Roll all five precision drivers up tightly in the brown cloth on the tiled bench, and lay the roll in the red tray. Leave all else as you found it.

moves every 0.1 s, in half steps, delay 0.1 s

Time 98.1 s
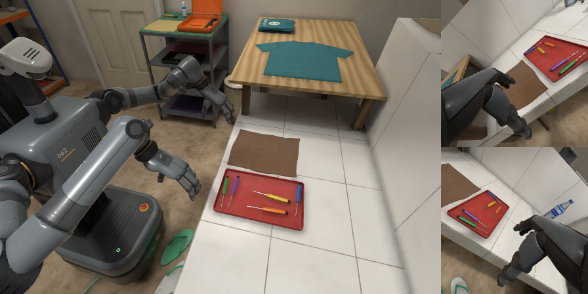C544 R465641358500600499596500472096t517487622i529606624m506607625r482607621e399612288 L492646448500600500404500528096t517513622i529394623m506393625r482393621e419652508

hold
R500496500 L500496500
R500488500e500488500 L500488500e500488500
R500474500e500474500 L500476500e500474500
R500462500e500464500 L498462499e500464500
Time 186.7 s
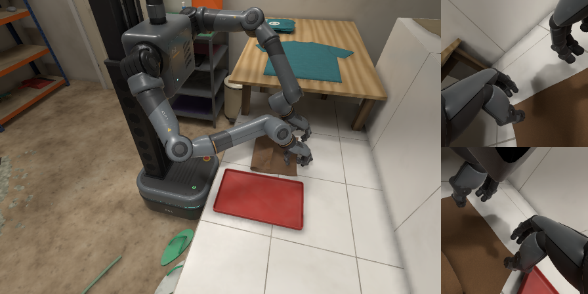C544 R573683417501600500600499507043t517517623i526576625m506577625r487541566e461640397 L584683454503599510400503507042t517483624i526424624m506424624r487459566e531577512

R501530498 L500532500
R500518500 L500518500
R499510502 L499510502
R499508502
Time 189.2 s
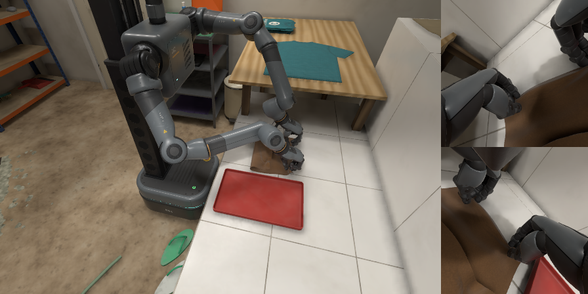C544 R568688417501600500600499507000t517537624i524555626m506551626r487541566e456643397 L579688455504599509400503507005t516464624i525441625m506446625r487459566e531578511

Ri499492498m500498499 Lt500495500i499506500m500505500
Rt501517494i499491496m500491495r500500499 Lt500495500i499507500m500505500
Rt503530487i499485493m500485491r500500497 Lt500495500i499508499m500504500
Rt506540480i498480490m500480488 Lt500495500i499509498
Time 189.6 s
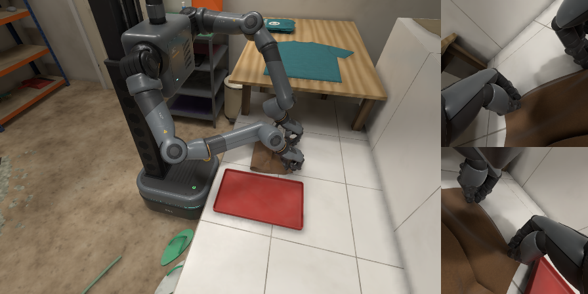C544 R568688417501600500600499507000t517538623i524552625m506550625r487541565e456643397 L579687455504599509400503507000t516460624i524445626m506451625r487459566e531578511

Rr500500497 Lt500493499
Rm500481488r500500497 Lt502484494i499511496m500508496r500500499
Lt504470486i498519492m500515491r500500497
R496504498r500500497 L496504503t507460477i498525488m500519487
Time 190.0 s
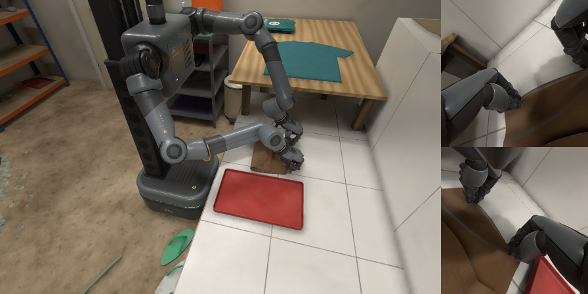C544 R568688417501600500600499507000t517539623i524552625m506550625r487541561e456643397 L579688455504599509400503507000t516459624i524446626m506453624r487459565e531578511

R491484500498502499500 L489484503501500498500r500500497
R482464504497502496500r500501497 L483462507500500496500m500516489r500500497
R474448507497500492500 L478446509497500492500t506466480
R470448509497498489500r500501498 L470446509498500490500r500500497
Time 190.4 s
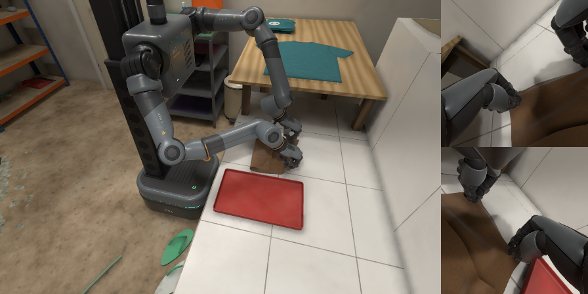C544 R565681417504600499600496507000t517539623i524553625m506550625r487541558e452643395 L576681456507599509400506507000t516454623i524449625m506454624r487459562e531570512

R468454510497500489500r500501498 L465454511498500490500i498522489r500500497
R462460512497500489500 L462460512497500487500
R457466514496500487500r500501499 L457466514496500487500t501504501i500500499m500495501r500499500
R452474516496500487500 L452472516496500487500r500500504
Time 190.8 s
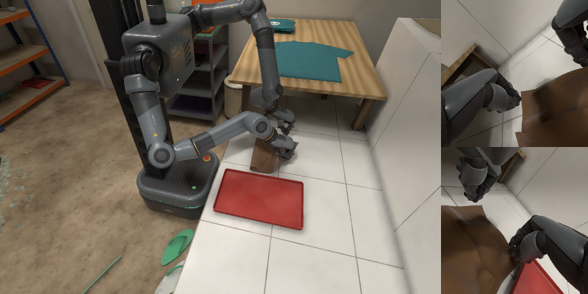C544 R557672420513599496599487507000t517539623i524553625m506550625r486543556e442645394 L568672458516599506401516507000t516454623i524447625m506454624r487459559e528559512

R449482516496500487500 L449480516497500487500t500504501i500501499m500495501r500500505
R446490517496500487500 L446488517498498486500t501490496i499509497m500503498r500500501
R444498516494500486500 L443498518497498485500t501488495r500500497
R444506516494500486500 L443506518497500485500t501495497i500506498m500501499r500500497
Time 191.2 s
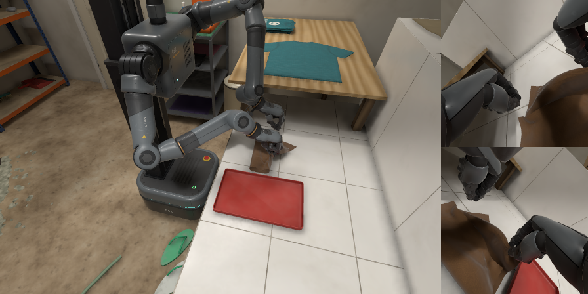C544 R546669423524597493597476507000t517539623i524553625m506550625r486543556e428647395 L557669461527596503404526506000t517454622i524446626m506451624r487459561e526555509

R446514517496500487500 L444514516496500487500t500502500i500502499m500497501r500500497
R446520517497498489500 L446518517497500489500r500499499
R448524518 L447524515499500493500t500500499m500498501r500499500
R451526517499500497500 L449526516r500500501e501532485
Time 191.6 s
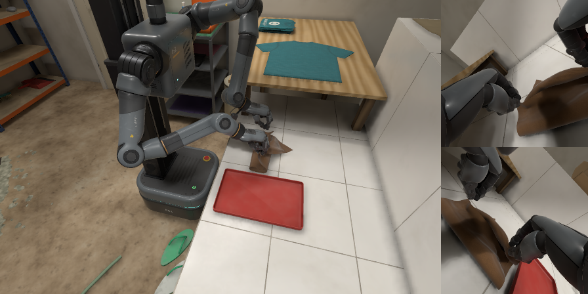C544 R534673426532594490595469509000t517539623i524553625m506550625r486543556e413647400 L545672464535594501406534505000t517456622i524446625m506450624r487458559e524558502

R452528516 L452528516r500500502e514542503
R452528516501500503500 L452528516501500503500e519546512
R452526516503500508500 L452524516503500508500m500498501r500500501e519540519
R452522514504500513500 L454522515504500513500
